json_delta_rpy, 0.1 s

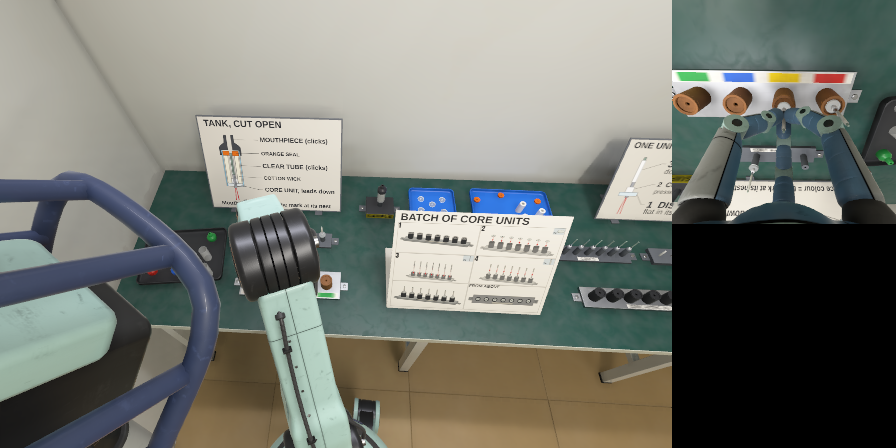R 386 179 81, -3 0 -100, 49 87 -2, 0, tips 0 -9 146, 8 4 146, -6 3 146. Base. Camera -38 -29 996, 54 4 -84, 6 -100 -2

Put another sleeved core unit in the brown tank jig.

{"arm": {"position": {"x": 0.3, "y": 0.0, "z": -2.9}}}
